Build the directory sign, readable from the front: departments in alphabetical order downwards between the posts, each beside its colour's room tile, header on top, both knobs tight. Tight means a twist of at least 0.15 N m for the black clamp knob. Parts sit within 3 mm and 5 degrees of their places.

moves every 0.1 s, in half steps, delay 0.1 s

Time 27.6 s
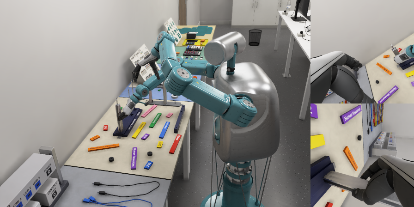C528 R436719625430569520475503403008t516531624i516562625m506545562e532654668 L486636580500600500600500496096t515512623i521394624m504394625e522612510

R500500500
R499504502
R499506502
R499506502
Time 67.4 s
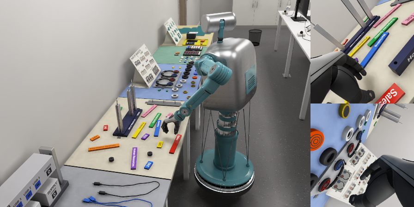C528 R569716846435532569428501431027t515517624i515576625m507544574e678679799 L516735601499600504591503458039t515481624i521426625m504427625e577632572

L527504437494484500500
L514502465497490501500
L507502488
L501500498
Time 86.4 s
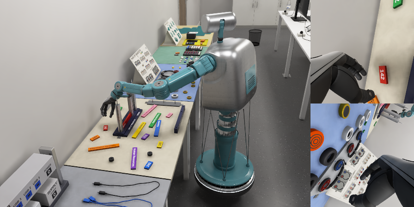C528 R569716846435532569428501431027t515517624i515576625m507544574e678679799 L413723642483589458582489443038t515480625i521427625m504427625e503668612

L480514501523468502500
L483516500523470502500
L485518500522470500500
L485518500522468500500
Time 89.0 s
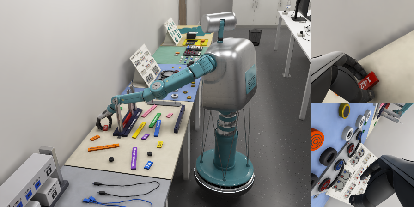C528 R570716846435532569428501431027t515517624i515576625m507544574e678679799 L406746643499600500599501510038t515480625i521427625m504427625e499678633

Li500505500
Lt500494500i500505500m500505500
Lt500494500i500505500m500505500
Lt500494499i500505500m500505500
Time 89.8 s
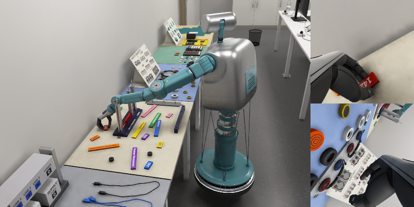C528 R570716846435532569428501431027t515517624i515576625m507544574e678679799 L406746643499600500599501510024t515474625i521435626m504434625e499678633

L500502500
L500494500t501480494
L500484500
L498472499t501481494m501507498
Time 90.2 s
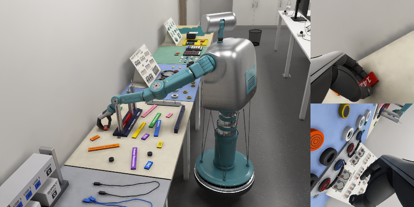C528 R569716846435532569428501431027t515517624i515576625m507544574e678679799 L406745643499600500599501510022t515471624i521435625m504434625e499678632

L500466500
L500468500
L501476498e499486480
L500486500
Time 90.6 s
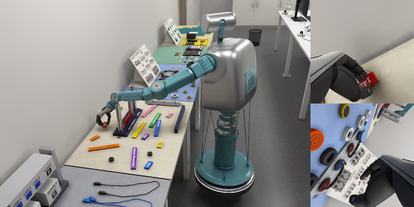C528 R569716846435532569428501431027t515517624i515576625m507544574e678679799 L406739643499600500599501510022t515471624i521435625m505434625e500677628

hold
hold
hold
L500484500495508502500
L499468502490518505500
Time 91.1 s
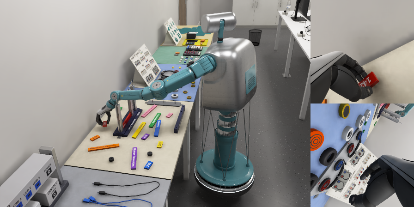C528 R569716846435532569428501431027t515517624i515576625m507544574e678679799 L406737643499600500599501510022t515471624i521435625m505434625e499675626

L499456502485526505500
L501448503481530505500
L503444503478530506500
L505446504478530506500
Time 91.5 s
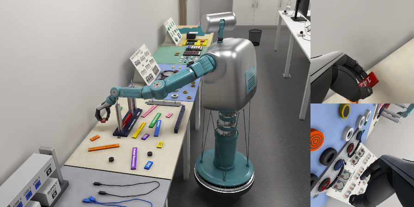C528 R569716846435532569428501431027t515517624i515576625m507544574e678679799 L406729643495599490600505493022t515471624i521435625m505434625e500672621

L509448506478530506500
L510450508476532506500
L512452509476530506500
L513454510476530506500
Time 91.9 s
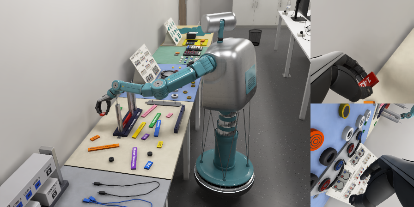C528 R569716846435532569428501431027t515517624i515576625m507544574e678679799 L407717644486596475595506470022t515471624i521435625m505434625e501668615

L518456509476530508500
L519458512476528508500
L519460512474528505500
L519462512474528505500
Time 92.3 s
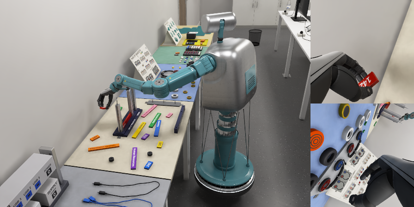C528 R569716846435532569428501431027t515517624i515576625m507544574e678679799 L410707646474589463586504449022t515471624i521435625m505434625e503665610

L523464513474528507500
L525466514474528507500
L525468514474528505500
L525468514474526505500
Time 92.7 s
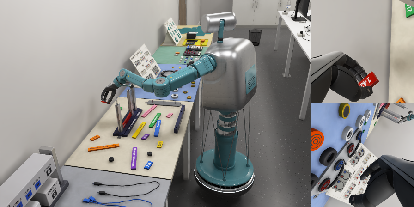C528 R569716846435532569428501431027t515517624i515576625m507544574e678679799 L414699648461579453573496432022t515471624i521435625m505434625e504662607

L528470517474526507500
L530472516472526506500
L530476516472526506500
L530476516472526506500
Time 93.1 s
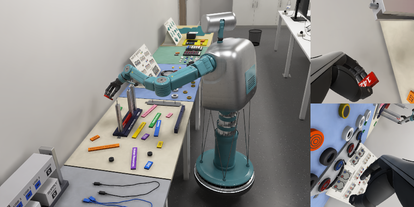C528 R569716846435532569428501431027t515517624i515576625m507544574e678679799 L419692651448567447559484421022t515471624i521435625m505434625e505659604

L531478519472526506500
L531480519472524506500t502482495m500508497
L531482519472524506500
L530484516473524504500
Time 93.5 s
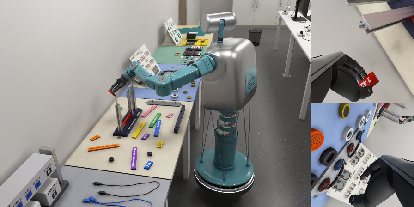C528 R569716846435532569428501431027t515517624i515576625m507544574e678679799 L426687655434552446545469416022t515471624i521435625m505434625e506658602

L520490510482514502500
L507496505
L501500503500500500500
hold
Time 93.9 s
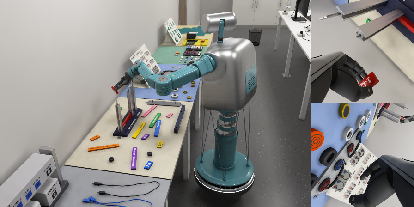C528 R569716846435532569428501431027t515517624i515576625m507544574e678679799 L430684657427544447536459416022t515472624i521435625m504435625e506657601

L502500501497502501500
L514496508488510502500
L528490515477520504500
L533488520472524506500
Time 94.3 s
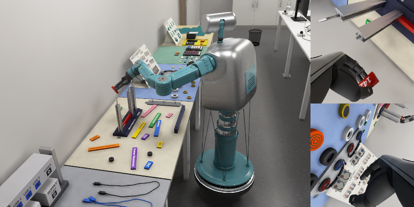C528 R569716846435532569428501431027t515517624i515576625m507544574e678679799 L431684658425541448534456417022t515472624i521435625m504435625e507657601

L535490520470524505500
L534492522470524505500
L532494521470524505500
L533496520470524505500
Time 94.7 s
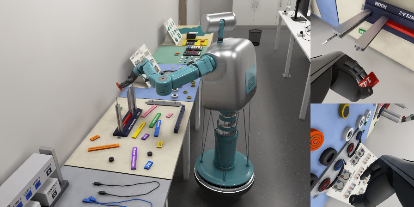C528 R569716846435532569428501431027t515517624i515576625m507544574e678679799 L438681663415528455521440423022t515472624i521435625m504435625e507657601

L533498520470524505500
L533498520470524505500
L531500521471524503500e497494503
L531504521471524503500
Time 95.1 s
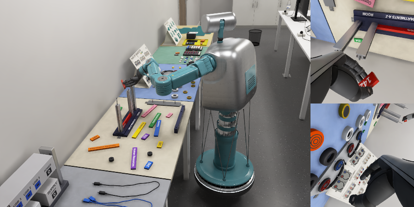C528 R569716846435532569428501431027t515517624i515576625m507544574e678679799 L444680667407515466511424436022t515472624i521435625m504435625e506657602

L529504518471524503500
L529506518471524503500
L528508517472524506500
L524512516470526505500
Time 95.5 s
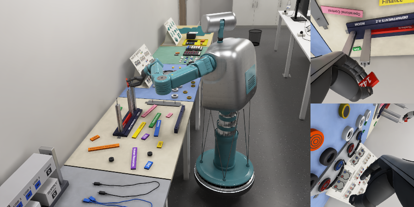C528 R569716846435532569428501431027t515517624i515576625m507544574e678679799 L451680672402507481503412452022t515472624i521435625m504435625e506657603

L522512515471526503500
L519514516471524503500
L518516516471524503500
L516518513471526503500
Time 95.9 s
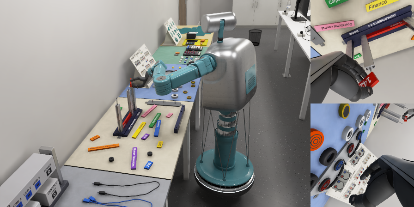C528 R569716846435532569428501431027t515517624i515576625m507544574e678679799 L455683676400501499499404472022t515472624i521435625m504435625e505658603

L513520510473526504500
L509522510473526502500
L503522510476524501500
L486518507485516500500
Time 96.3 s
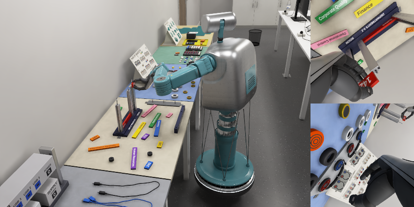C528 R569716846435532569428501431027t515517624i515576625m507544574e678679799 L458687680402500519498400493022t515472624i521435625m504435625e506658603

L471514508
L468510509
L476506508
L486502503
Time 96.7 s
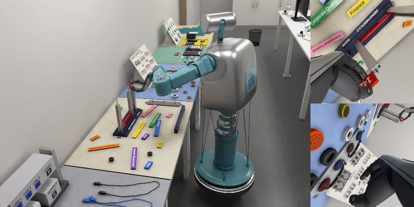C528 R569716846435532569428501431027t515517624i515576625m507544574e678679799 L454690682403502525498400500022t515472624i521435625m504435625e505659603

L496500500
hold
hold
L500502500499500502500
hold
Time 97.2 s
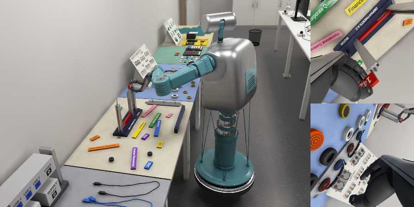C528 R569716846435532569428501431027t515517624i515576625m507544574e678679799 L452691682403502525498400500022t515472624i521435625m504435625e505659604

L500504500497498501500
L500508500
L500510500
L500510500
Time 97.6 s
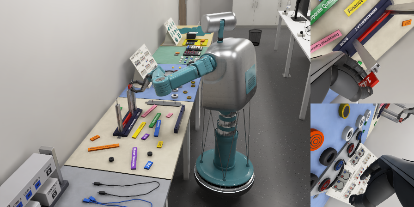C528 R569716846435532569428501431027t515517624i515576625m507544574e678679799 L452692682403501524499400501022t515472624i521435625m504435625e505660605

L500510500
L500512500
L500508500
L500504500
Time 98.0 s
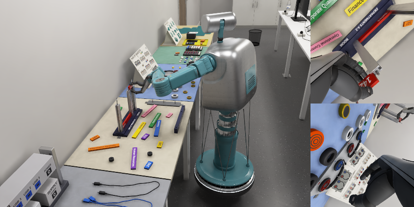C528 R569716846435532569428501431027t515517624i515576625m507544574e678679799 L452694682403501524499400501022t515472624i521435625m504435625e505661605

hold
hold
hold
L500518500
L500538500
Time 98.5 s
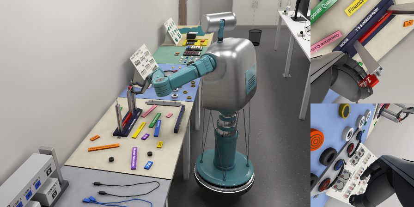C528 R569716846435532569428501431027t515517624i515576625m507544574e678679799 L452694682403501524499400501022t515472624i521435625m504435625e505661605

L500556500
L500566500
L500572500
L500574500
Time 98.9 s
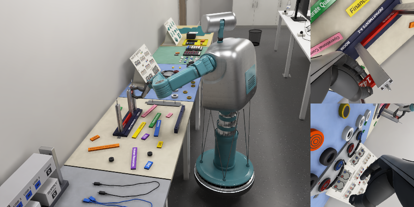C528 R569716846435532569428501431027t515517624i515576625m507544574e678679799 L452705682403501524499400501022t515472624i521435625m504435625e505665606

L501574498
L500570500e499522513
L500560500
L500546500
